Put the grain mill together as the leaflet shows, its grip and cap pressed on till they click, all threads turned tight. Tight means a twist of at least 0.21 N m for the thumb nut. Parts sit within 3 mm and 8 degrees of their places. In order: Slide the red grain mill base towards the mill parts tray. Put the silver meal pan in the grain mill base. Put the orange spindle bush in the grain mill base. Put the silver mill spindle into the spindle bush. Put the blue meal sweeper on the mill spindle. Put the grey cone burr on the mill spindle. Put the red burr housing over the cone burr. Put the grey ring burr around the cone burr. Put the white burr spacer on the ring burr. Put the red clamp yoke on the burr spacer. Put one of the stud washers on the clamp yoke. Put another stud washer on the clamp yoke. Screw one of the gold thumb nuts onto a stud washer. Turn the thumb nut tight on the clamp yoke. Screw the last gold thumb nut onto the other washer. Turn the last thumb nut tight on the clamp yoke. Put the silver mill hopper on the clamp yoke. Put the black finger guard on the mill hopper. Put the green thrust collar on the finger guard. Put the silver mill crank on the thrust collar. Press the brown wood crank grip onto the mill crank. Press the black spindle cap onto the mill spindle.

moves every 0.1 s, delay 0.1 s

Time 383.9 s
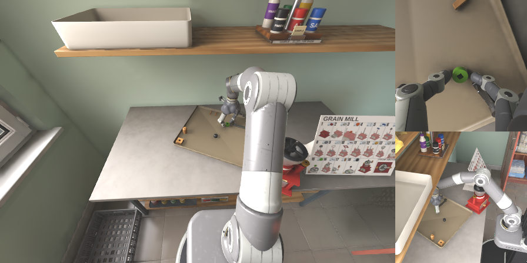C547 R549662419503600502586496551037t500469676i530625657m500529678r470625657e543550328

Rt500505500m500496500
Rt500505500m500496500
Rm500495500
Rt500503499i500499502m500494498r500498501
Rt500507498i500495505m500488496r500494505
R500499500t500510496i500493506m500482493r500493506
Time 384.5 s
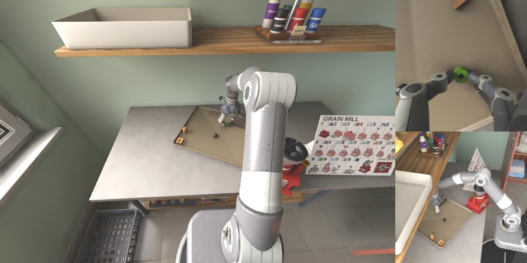C547 R549662419503600503586496551028t500473676i530624657m500524678r470623658e543550328

R500492499i500493506m500483494r500492506
R501484497500501501500t500512496i500492506m500483494r500492506
R504478488i500492506r500492506
R508475479501501500500i500492506r500492505
R512471470502501499500i500492505r500492505
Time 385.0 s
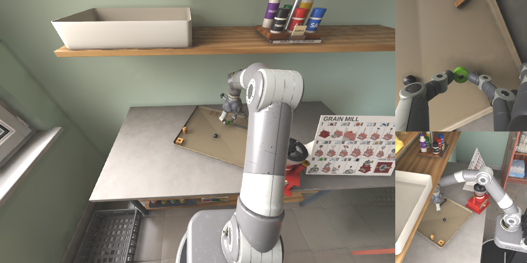C547 R550654416503600503587496550026t500474675i530613666m500523677r470612667e543547324

R515470464i500492505r500492505
R516470462500501500500i500493504r500492505
R517470461500501500500i500493504r500492505
R517469461500501500500i500494503r500493504
R517468462
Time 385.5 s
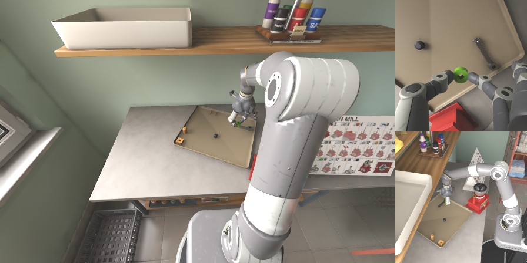C547 R559637395504600506587494548026t500474675i530602673m500523677r470600674e544533303

R517467463499501500500i500496502
R517467464i500496502
R517467464499501500500
R517467465
R516470469498501500500
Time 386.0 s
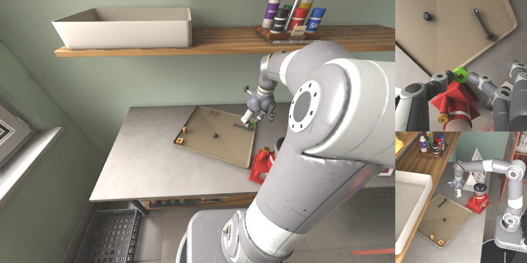C547 R568619375504600507588494547026t500474675i530596676m500523677r470597676e541526280

R514474473
R515473472
R518470467498501500500
R519469464
R521470464498501501500
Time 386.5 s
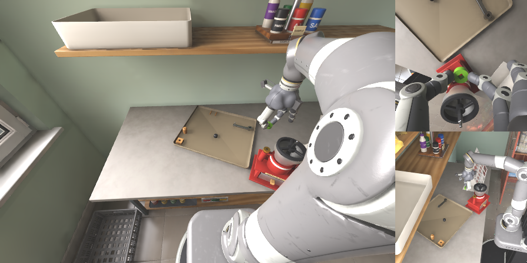C547 R577603358504600505589494545026t500474675i530596676m500523677r470597676e538524264

R522472462
R522476462498501500500
R521483464497501500500
R519491468
R514503479
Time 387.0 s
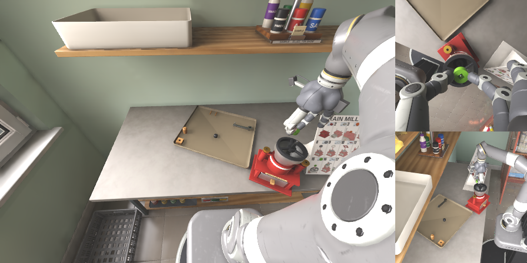C547 R589591337503600503590496544026t500474675i530596676m500523677r470597676e535524252

R507511489
R503509496
R501503499
R500500500499500500500
hold
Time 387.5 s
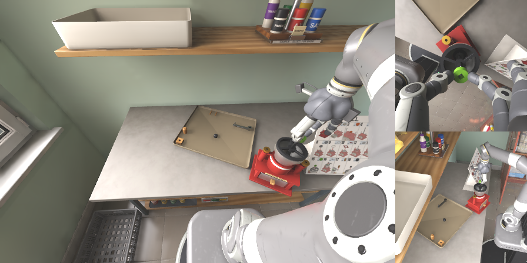C547 R591594332503600502590497544026t500474675i530596676m500523677r470597676e534525249

hold
R500500500
R500502500500499499500
R500504500500497499500
R500505500501497500500
R500505500501498500500
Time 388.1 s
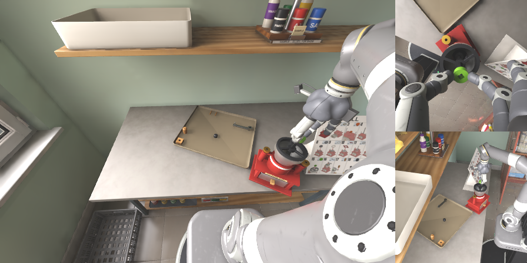C547 R591595332503600501589496546026t500474675i530596676m500523677r470597676e534525249

R500505500
R500505500
R500505500
R500505500
R500505500
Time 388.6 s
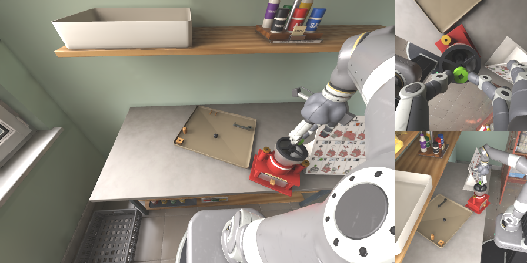C547 R591597332503600502588496547026t500474675i530596676m500523677r470597676e534525249

R500505500
R500505500
R500505500
hold
hold
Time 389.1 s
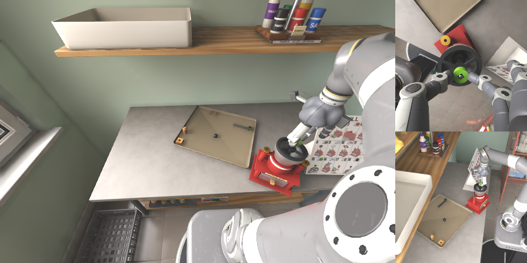C547 R591600332503600502588496547026t500474675i530596676m500523677r470597676e534525249

hold
R500504500
R500508500
R500509500
R501509500501501500500
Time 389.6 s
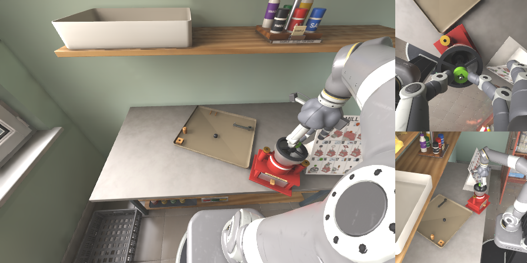C547 R591602332503600502588496547026t500474675i530596676m500523677r470597676e534525249

R501509500
R502507500
R501504500
hold
R501500500500500499500
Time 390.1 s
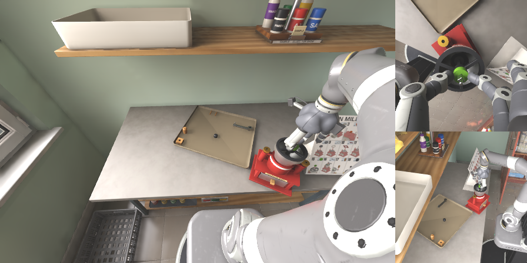C547 R592606332503600503588496547026t500474675i530596676m500523677r470597676e534525250

hold
hold
R500501500
R500503500
R500503500
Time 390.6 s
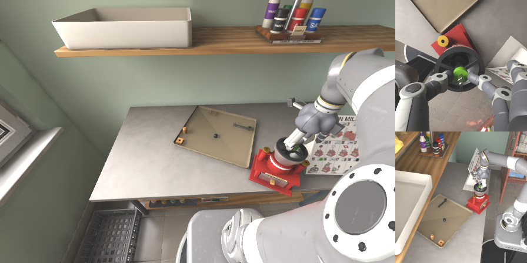C547 R592607332504600503588495547026t500474675i530596676m500523677r470597676e534525249

R500503500
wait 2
R500500500t500509497i500499500m500487496
R500499500t500503499m500496499
Rt500499500i500501500m500501500
Rt500498500i500501500m500502500
Rt500497500m500503500
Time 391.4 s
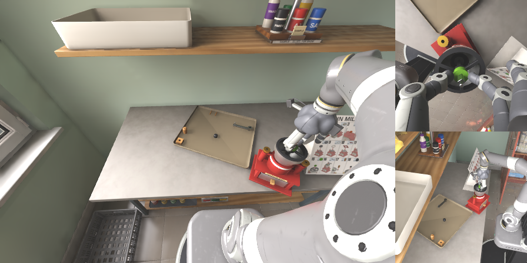C547 R592607332504600503588495547028t500473676i530595676m500524678r470597676e534525249

Rt500496500m500504500
Rt500490500i500514492m500508500r500513492
R500498500t500492500i500517490r500520488
R500490500i500516490m500506500r500520487
R500482502500499500500t500498500i500515489m500503500r500515489
